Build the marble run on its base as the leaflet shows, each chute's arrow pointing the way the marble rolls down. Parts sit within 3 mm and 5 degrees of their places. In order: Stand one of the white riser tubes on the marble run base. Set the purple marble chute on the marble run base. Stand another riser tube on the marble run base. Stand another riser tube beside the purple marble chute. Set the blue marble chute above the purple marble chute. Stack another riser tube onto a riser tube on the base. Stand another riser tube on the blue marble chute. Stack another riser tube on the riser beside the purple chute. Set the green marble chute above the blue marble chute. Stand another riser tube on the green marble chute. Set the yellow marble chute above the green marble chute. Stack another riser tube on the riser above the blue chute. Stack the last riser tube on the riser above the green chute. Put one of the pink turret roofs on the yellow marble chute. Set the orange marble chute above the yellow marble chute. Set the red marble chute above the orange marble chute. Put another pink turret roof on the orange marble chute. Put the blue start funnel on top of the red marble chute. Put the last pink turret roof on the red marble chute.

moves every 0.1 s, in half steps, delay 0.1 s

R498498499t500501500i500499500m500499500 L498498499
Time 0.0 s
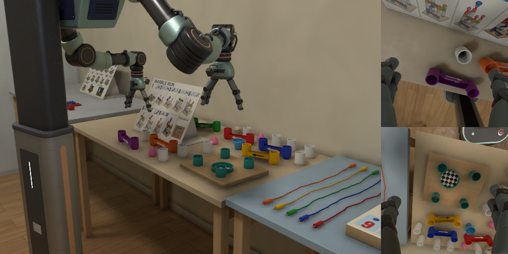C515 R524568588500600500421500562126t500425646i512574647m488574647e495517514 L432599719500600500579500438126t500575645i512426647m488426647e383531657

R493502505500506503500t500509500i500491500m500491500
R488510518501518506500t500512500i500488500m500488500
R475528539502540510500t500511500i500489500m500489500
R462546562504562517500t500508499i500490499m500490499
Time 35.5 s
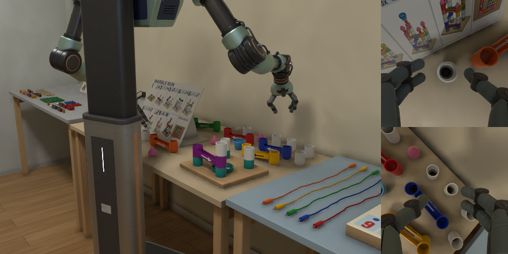C515 R595590663520589542598482492048t500467645i512532646m488532646e542525571 L439616711549587507515499401057t500538645i512463647m488464646e371535643

hold
hold
hold
L501502507500500500500
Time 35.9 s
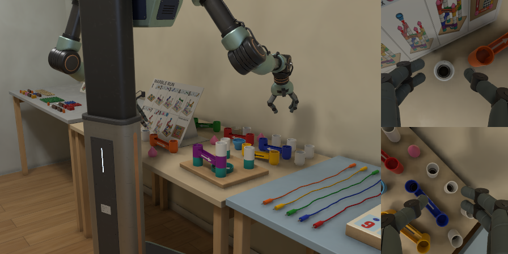C515 R596590661520588543598482492048t500467645i512532646m488532646e542525571 L439616709549587508515500401057t500538645i512463647m488464646e372535643

hold
hold
hold
R502510493493494498500
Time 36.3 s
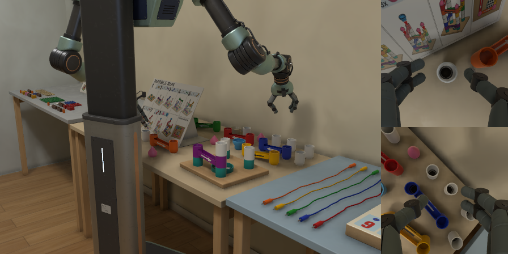C515 R596590662520588542598482492048t500467645i512532646m488532646e542525571 L440616710549587508515500401057t500538645i512463647m488464646e372535643

R506528492485486495500
R509550489473476495500
R503566486465466495500 L500500503
R489574486459456500500
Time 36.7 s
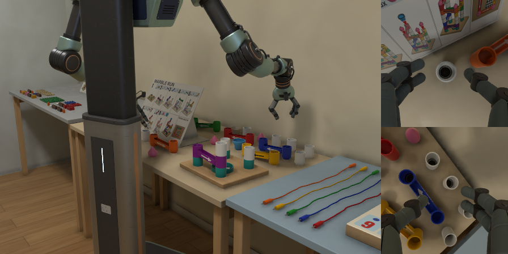C515 R597600659516594530597480511048t500467645i512532646m488532646e540529580 L440616710549587508515500401057t500538645i512463647m488464646e372535643

R473576489456450506500
R462564495462450509500
R456554500467452512500
R465538501477466511500
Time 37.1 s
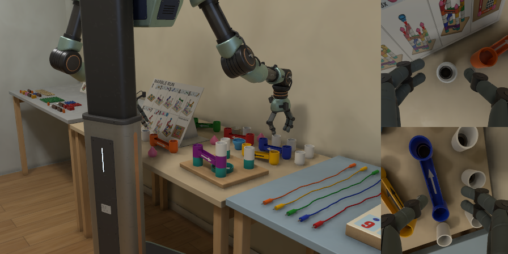C515 R590614657504600506588493548048t500467645i512532646m488532646e537532597 L440616710549587508515500401057t500538645i512463647m488464646e372535643

R474526502486478508500
R487512498494490503500
hold
R499498499
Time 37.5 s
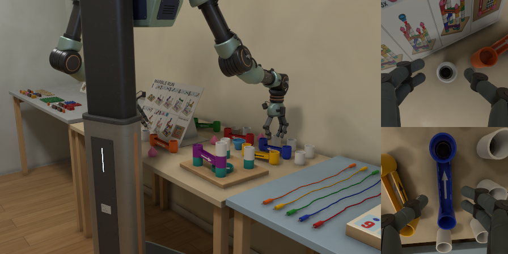C515 R587618657500600500582500557048t500467645i512532646m488532646e536533602 L440616710549587508515500401057t500538645i512463647m488464646e372535643

hold
hold
hold
R500514500t500505500i500495500m500495500
R500532500
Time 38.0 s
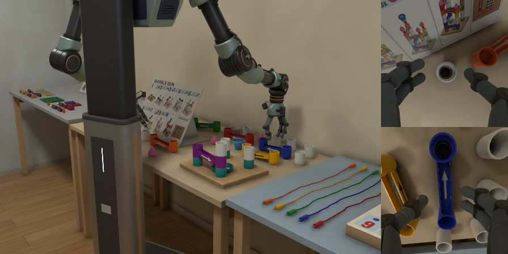C515 R587618657500600500583500556047t500467645i512532646m488532646e536533603 L440616710549587508515500401057t500538645i512463647m488464646e372535643

R500550500
R500556500t500504500i500495500m500496500
R501548499500500500500t500504500i500495500m500496500
R499530499t500504500m500496500
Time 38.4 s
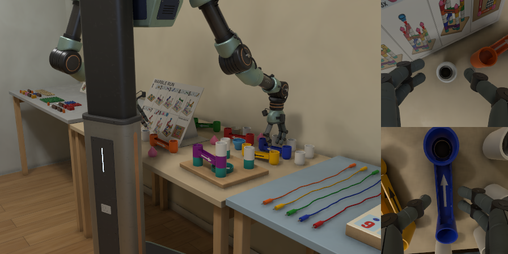C515 R587629658500600500583500556036t500473645i512526646m488527646e537531611 L440616710549587508515500401057t500538645i512463647m488464646e372535643

R499514499t500504500i500495500m500496500
Rt500504500i500495500m500496500
Rt500504500m500496500
Rt500504500i500495500m500496500
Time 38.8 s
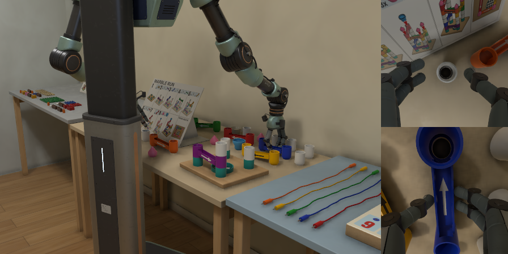C515 R587632658500600500583500556026t500477645i512521646m488522646e538530613 L440616710549587508515500401057t500538645i512463647m488464646e372535643

Rt500499500i500501500m500496500
Rt500499500m500499500
R499496499t500505499i500496499m500498500
R499490499t500511497i500492498m500495498
R499478499t500514495i500490497m500492497
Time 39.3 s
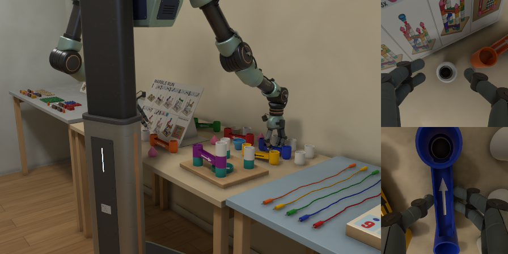C515 R587632658500600500583500556024t500478645i512520647m488520647e538530612 L440616710549587508515500401057t500538645i512463647m488464646e372535643

R499458499t500512496
R499440499i500490497m500491497
R499418499
R499406499
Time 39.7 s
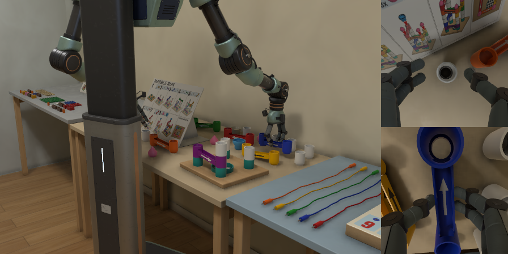C515 R587623658500600500583500556022t500480645i512519646m488519646e536532604 L440616710549587508515500401057t500538645i512463647m488464646e372535643

R497398497500498500500
R492404494500496500500
R479428484499486501500
R463454469499476501500
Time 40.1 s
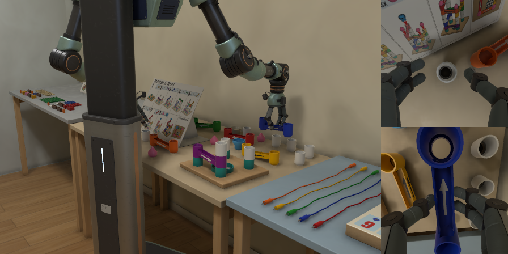C515 R586603657501600500581499558022t500480645i512519646m488519646e537532594 L440616710549587508515500401057t500538645i512463647m488464646e372535643

R438480449500460500500
R417490430500444500500
R403496421501436501500
R397496418500434500500
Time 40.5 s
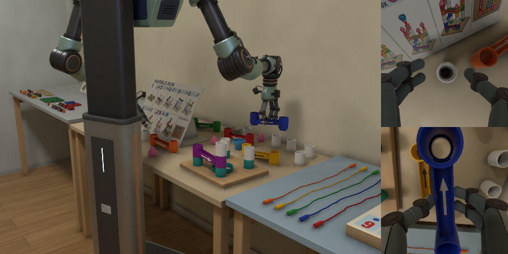C515 R573599646500600500559500581022t500480645i512519646m488519646e531532575 L440616710549587508515500401057t500538645i512463647m488464646e372535643

R397496418500432500500
R399496420499432501500
R401496423499434501500
R399498420499434501500
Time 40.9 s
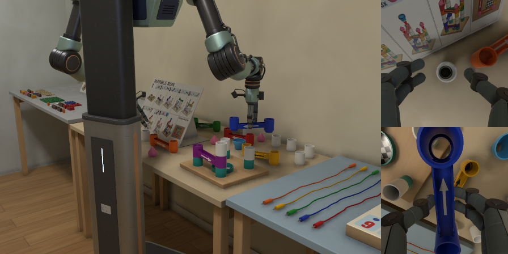C515 R552598629500600500515500599022t500480645i512519646m488519646e520526554 L440616710549587508515500401057t500538645i512463647m488464646e372535643

R402496420500434500500
R400496418500434500500
R406496424500438500500
R413498431499442501500
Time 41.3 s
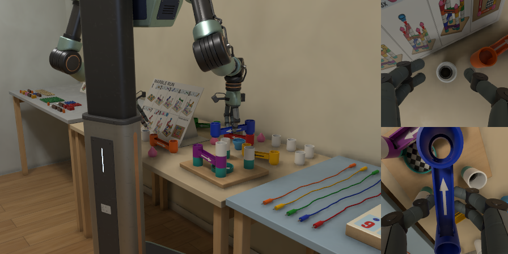C515 R531598612501600500468500595022t500480645i512519646m488519646e506516538 L440616710549587508515500401057t500538645i512463647m488464646e372535643

R435498449499456501500
R456498465499470501500
R482498484500486500500
hold
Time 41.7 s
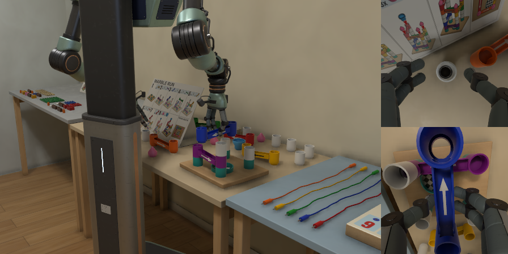C515 R519597603500600500443500582022t500480645i512519646m488519646e496510533 L439616710550587508515500401057t500538645i512463647m488464646e372535643

R500500500
hold
hold
hold
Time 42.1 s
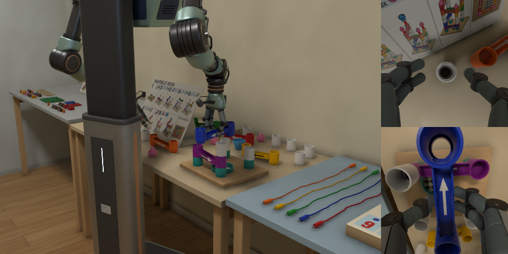C515 R519597602500600500442500582022t500480645i512519646m488519646e495510533 L440616710549587508515500401057t500538645i512463647m488464646e372535643

hold
R501500501
hold
R501500501
hold
